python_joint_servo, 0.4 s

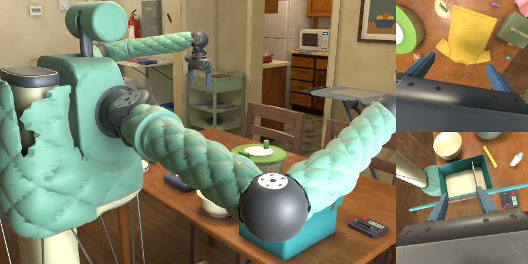R joints 117 102 -108 111 -51 89 -75, 512 -595 320, 3 67 -74, 100 -4 0, 60. L joints 104 53 -90 108 101 -98 55, 734 264 389, 0 0 -100, 0 100 0, 110. Torso joints 650. Base. Camera -498 -1190 720, 62 73 -28, 76 -64 -1
right.servo_j([2.037, 1.778, -1.878, 1.938, -0.892, 1.555, -1.307])
right.gripper.move(0.060)
left.servo_j([1.813, 0.924, -1.570, 1.877, 1.766, -1.709, 0.966])
left.gripper.move(0.110)
torso.move(0.650)
base.move(0.000, 0.000, 0.000)

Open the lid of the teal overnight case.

right.servo_j([2.033, 1.780, -1.882, 1.935, -0.889, 1.556, -1.319])
right.gripper.move(0.057)
